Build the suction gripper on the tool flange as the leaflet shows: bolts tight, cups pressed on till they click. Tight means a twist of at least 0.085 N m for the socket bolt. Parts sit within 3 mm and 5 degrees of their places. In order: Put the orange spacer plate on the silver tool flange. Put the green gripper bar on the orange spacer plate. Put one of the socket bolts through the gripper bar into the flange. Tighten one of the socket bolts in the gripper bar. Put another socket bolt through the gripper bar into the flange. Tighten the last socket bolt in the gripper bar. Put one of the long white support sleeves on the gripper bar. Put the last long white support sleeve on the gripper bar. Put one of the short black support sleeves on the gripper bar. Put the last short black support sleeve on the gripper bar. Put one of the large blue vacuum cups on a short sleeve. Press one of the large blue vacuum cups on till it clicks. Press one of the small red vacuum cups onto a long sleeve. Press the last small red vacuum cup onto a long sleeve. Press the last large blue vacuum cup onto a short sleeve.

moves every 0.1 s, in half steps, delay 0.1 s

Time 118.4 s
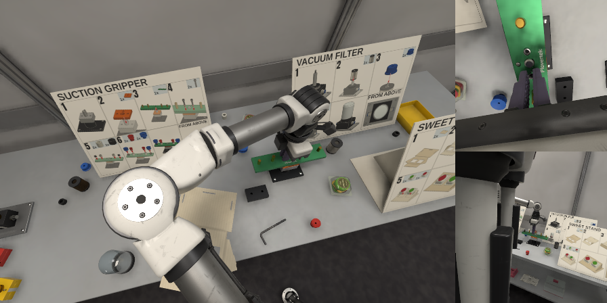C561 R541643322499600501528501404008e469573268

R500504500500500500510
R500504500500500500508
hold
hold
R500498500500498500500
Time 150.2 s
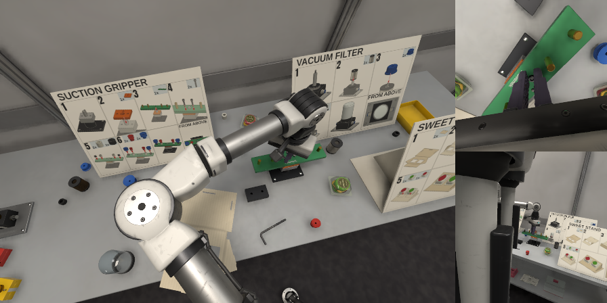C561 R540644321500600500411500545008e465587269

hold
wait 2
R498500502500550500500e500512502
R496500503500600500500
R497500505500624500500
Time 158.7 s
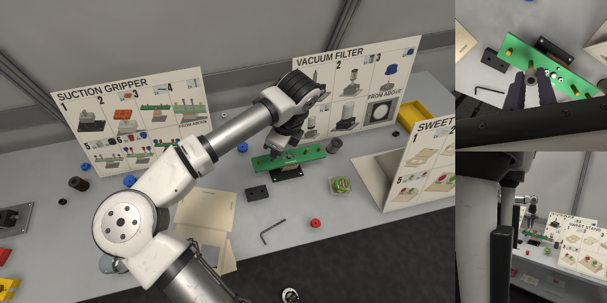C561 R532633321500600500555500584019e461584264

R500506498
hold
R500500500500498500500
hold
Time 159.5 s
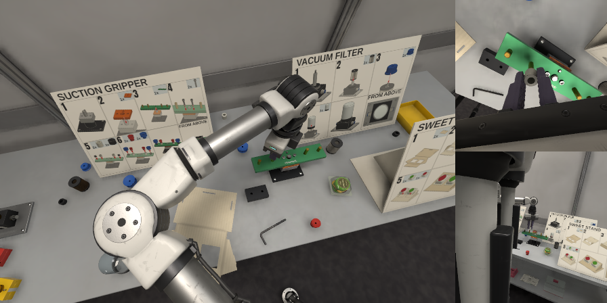C561 R531636320499600500554500584019e461585264

R500520500
R500522500
R500526500
R500528500
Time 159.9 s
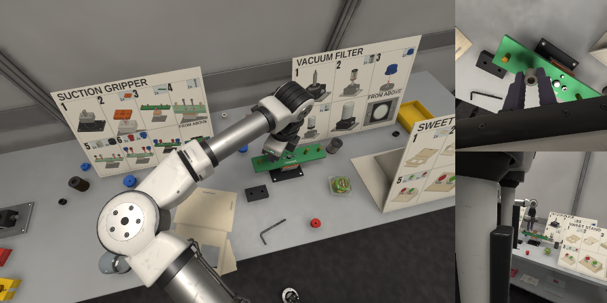C561 R531641321499600500554501584019e461587265

R500524500
R500516500
hold
hold
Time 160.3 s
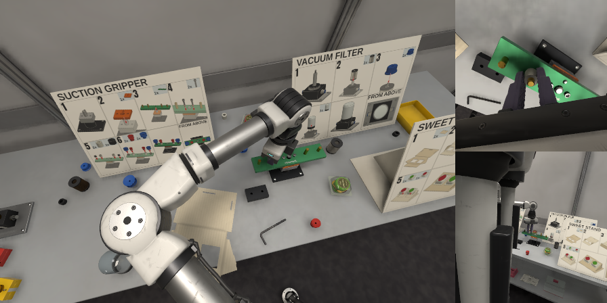C561 R531644321499600500554501584019e461589265

R500502500500500500510
hold
hold
hold
R500494500
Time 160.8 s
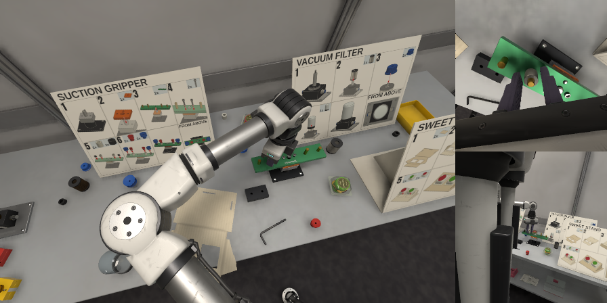C561 R531644321499600500554500584029e461589265

R500482500
R498466500
R498452500
R489448498500500500509
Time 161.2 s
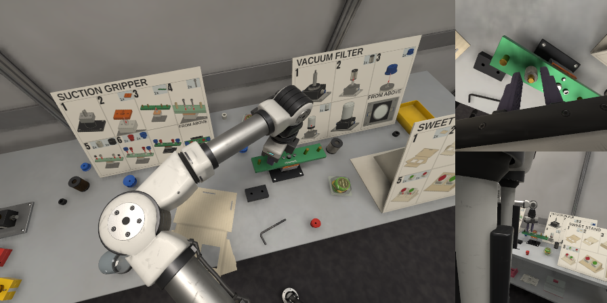C561 R531639321499600500554500584029e461586264

R475452495
R458466494500498500500
R446482492
R433496490500498500500
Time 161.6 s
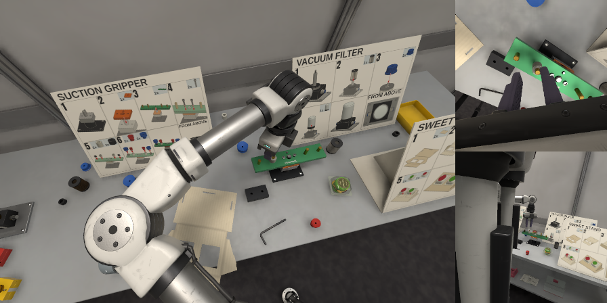C561 R527631320499600500554500584031e459583261

R420502489500498500500
R408502487500496500500
R399502485
R397502485500496500500
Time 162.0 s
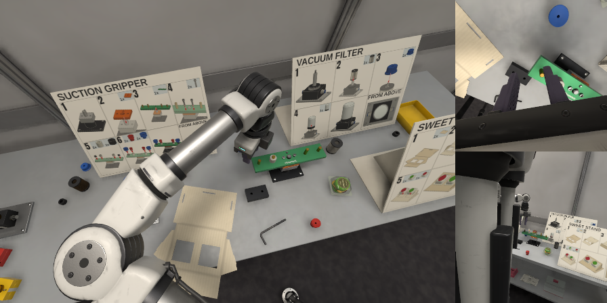C561 R511631318500600500552500585038e451584250

R401502484
R412502486498496500500
R427502489
R446502492
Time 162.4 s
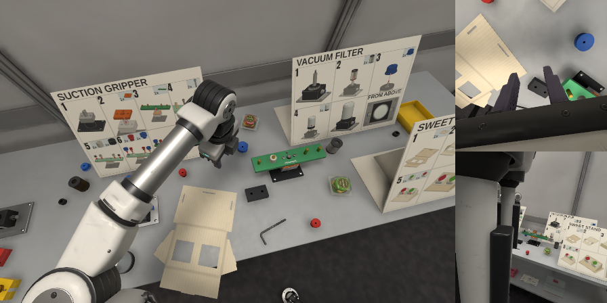C561 R491631315500600500550500586038e445586238

R462502495
R475502497
hold
hold
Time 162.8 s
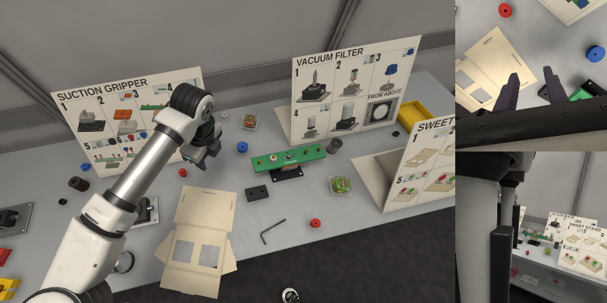C561 R482631314500600499550501587038e443586233

hold
B500500499
B501496492
B502488479
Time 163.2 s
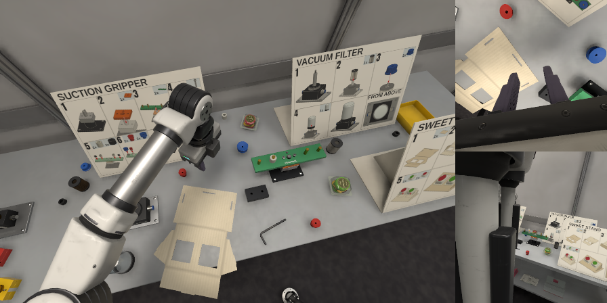C561 R482631314500600499550501587038e443586233

R502500502 B504478462
B505470448
B505465437
B505462431
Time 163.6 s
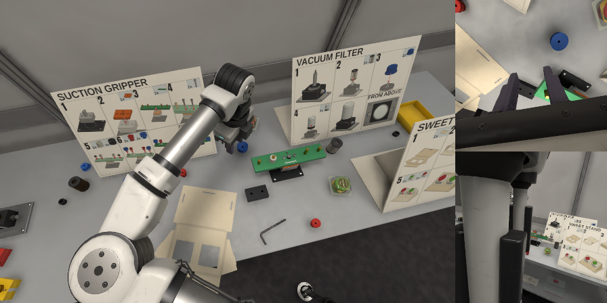C561 R507631329500600500560501580038e456586250

B506460429
B506461431
B505464436
B504470445
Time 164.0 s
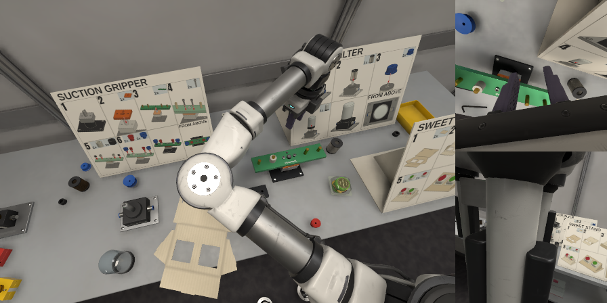C561 R560632350499600499576501565038e497586287

B503477458
B503486473
hold
hold
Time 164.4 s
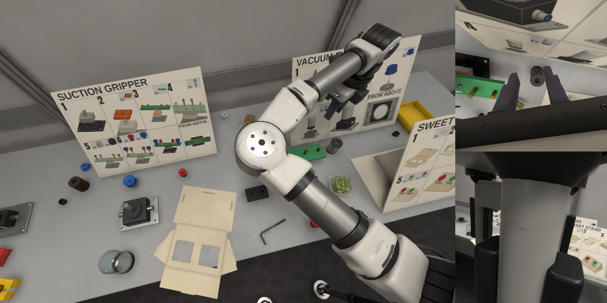C561 R582631354499600500581501558038e512586296

hold
hold
hold
hold
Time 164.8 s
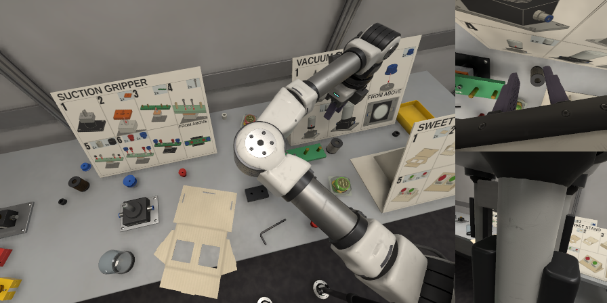C561 R581631354499600500581501559038e512586297

hold
R500488500
R500474500
R500458500e505460495
R496452499e506442489
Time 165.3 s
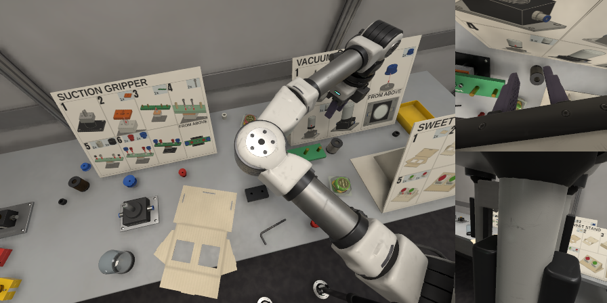C561 R581629354499600500581501559038e513585297

R484456499e499452482
R469468498500498500500e488478478
R455488496
R446504496500498500500
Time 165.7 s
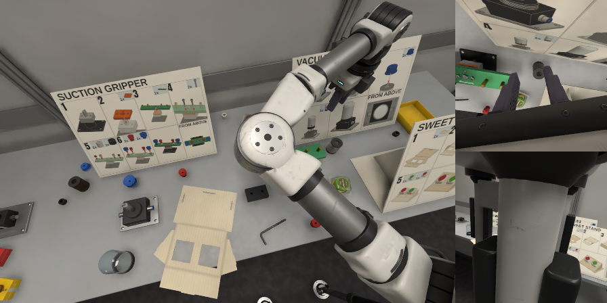C561 R578620354499600500581501559038e512576293

R430514495500498500500
R415518494500498500500
R401520494500496500500
R393522496
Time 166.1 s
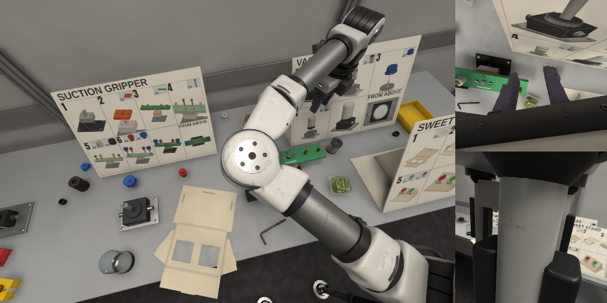C561 R564622353499600500580500560038e505579286

R391522502500496500500
R392524508
R394524520500496500500
R395524528
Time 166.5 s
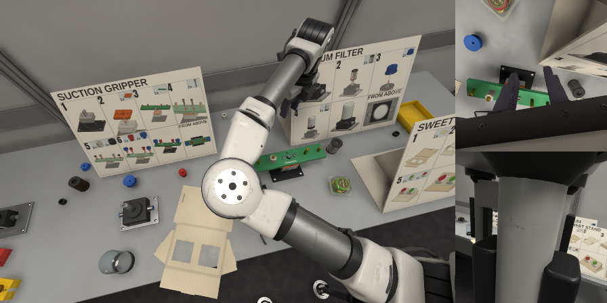C561 R542627354500600500578500562038e498583275

R399524535500496502500
R402524543500496502500
R406524552
R409524558500496500500
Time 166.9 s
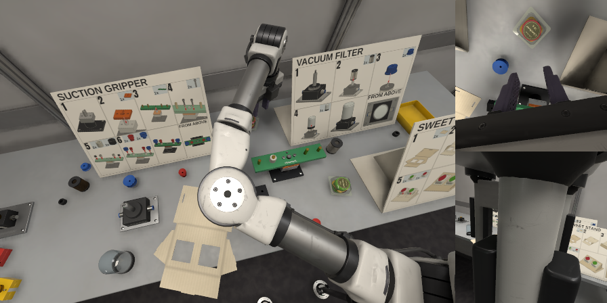C561 R521632361500600500577500564038e497587274

R414522561
R420522560
R431518556502498502500
R443520545
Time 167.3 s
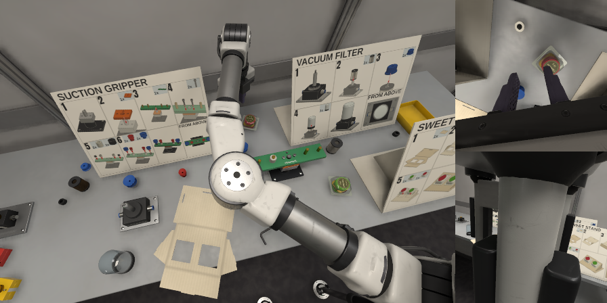C561 R503636373500600499576500565038e502589283

R460528534502498502500
R472542526500498502500
R487552515500498502500
R495556507
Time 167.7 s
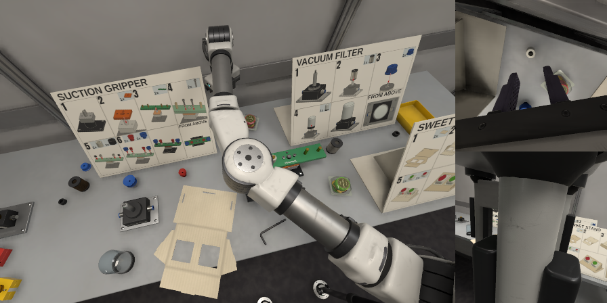C561 R493642380500600499574500567038e507592291

R500546500
R500534500
R500518500
hold
